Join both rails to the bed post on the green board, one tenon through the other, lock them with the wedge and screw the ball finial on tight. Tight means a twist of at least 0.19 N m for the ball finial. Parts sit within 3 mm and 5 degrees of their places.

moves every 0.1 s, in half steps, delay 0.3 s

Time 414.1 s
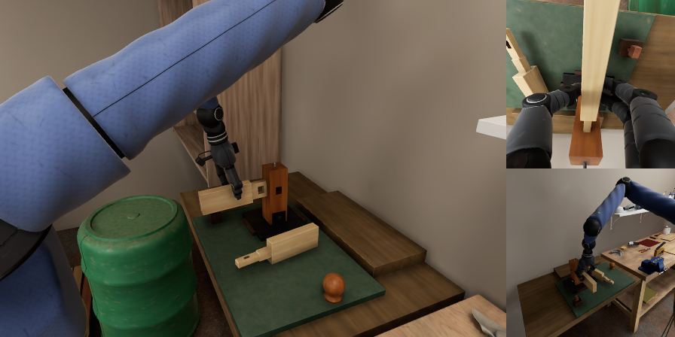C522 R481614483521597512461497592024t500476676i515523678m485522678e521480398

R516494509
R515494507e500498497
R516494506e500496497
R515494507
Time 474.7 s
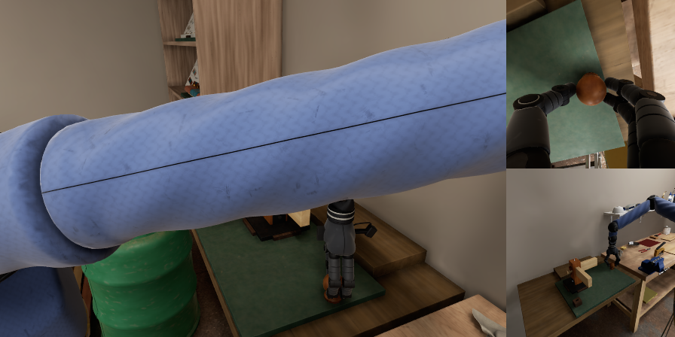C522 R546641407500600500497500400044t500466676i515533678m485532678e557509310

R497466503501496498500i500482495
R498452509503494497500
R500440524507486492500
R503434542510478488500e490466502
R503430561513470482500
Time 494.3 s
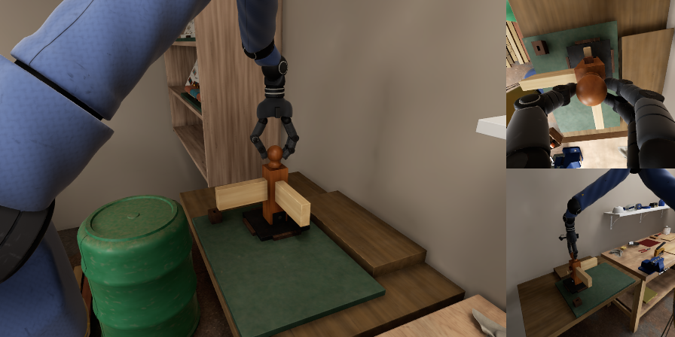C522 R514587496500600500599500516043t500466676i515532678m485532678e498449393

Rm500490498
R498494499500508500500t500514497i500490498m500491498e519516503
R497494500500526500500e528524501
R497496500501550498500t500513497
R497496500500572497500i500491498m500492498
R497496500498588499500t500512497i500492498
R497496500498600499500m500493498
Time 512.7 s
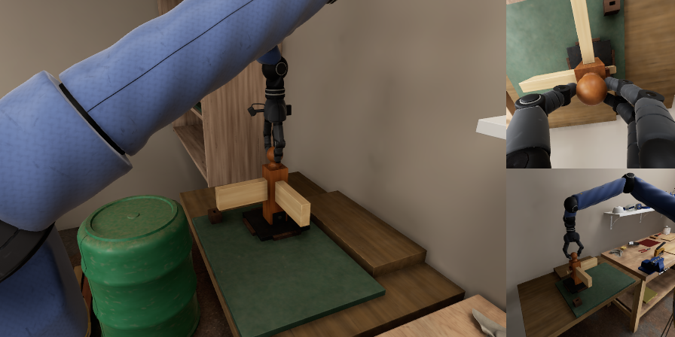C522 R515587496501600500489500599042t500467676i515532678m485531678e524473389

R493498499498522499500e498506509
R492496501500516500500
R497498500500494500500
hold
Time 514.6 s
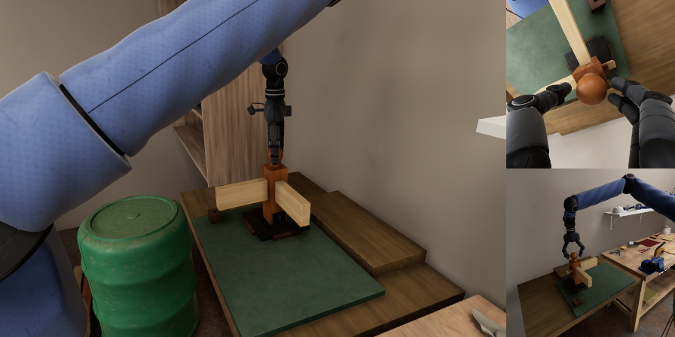C522 R515587496500600500510500599066t500455677i515544678m485543678e524475390

R497496500
hold
R496492499
R496486499500498500500
R497474500500494500500
R497460500500492500500
R494444495503488497500e482460484
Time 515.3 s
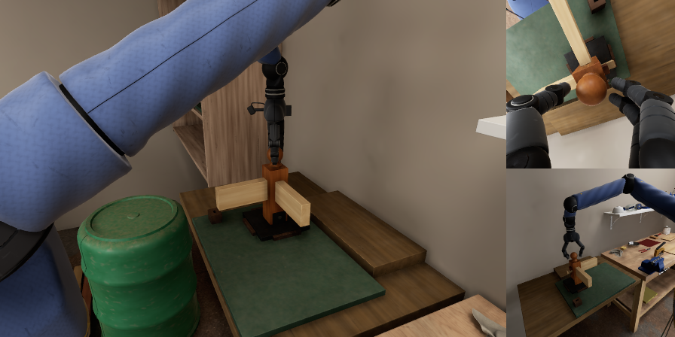C522 R515587496500600500510500599070t500453677i515545678m485545678e524474389

R489430485507480495500e485448466
R482424472512474492500e500448439
R475430458522468487500e515454412
R474440451524466484500
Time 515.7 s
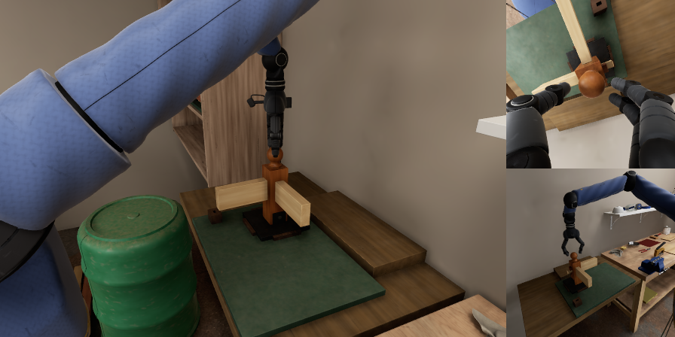C522 R515579495501600501504499600070t500453677i515545678m485545678e522469387

R472448450524468481500
R474458457521472481500
R475466465516476485500
R481474476512482489500
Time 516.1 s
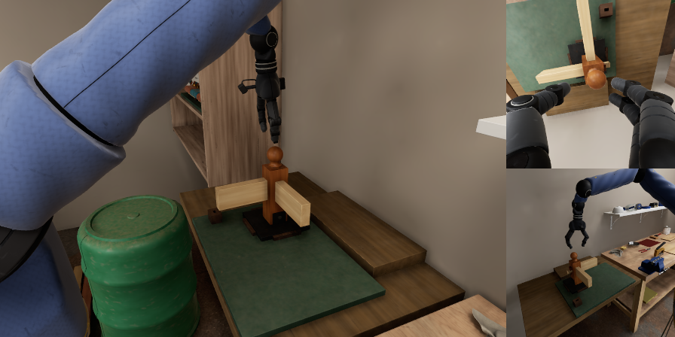C522 R511565487509598515481487597070t500453677i515545678m485545678e523457369

R487482484507490492500
R492492491503494497500
hold
R497496500500500500500
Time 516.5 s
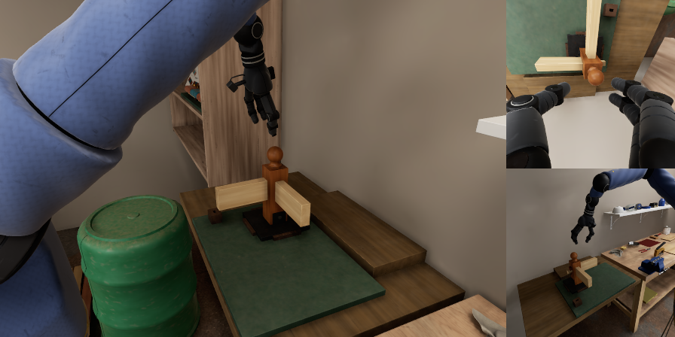C522 R506557480517594531462478590070t500453677i515545678m485545678e525453354

hold
hold
hold
hold
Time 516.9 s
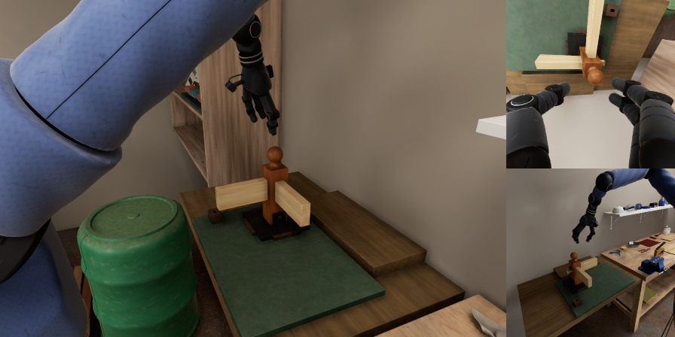C522 R506556479518593532459477588070t500453677i515545678m485545678e525453351

hold
hold
hold
hold
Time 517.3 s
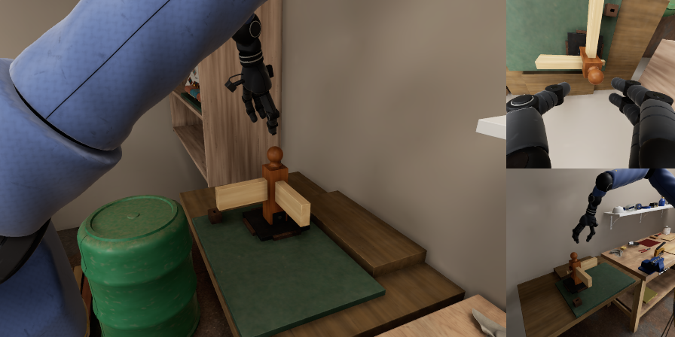C522 R506556479518593532459477588070t500453677i515545678m485545678e525452351

hold
hold
hold
hold
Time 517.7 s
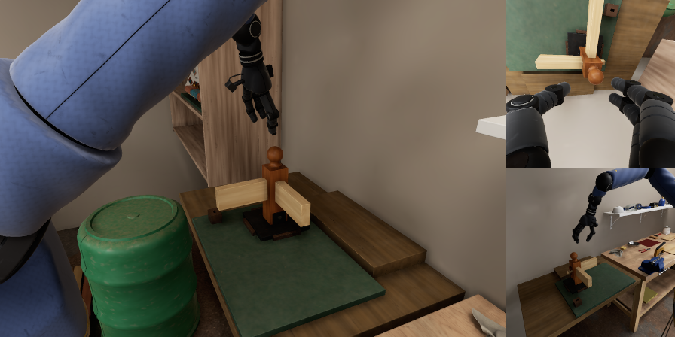C522 R506556479518593532459477588070t500453677i515545678m485545678e525452351

done
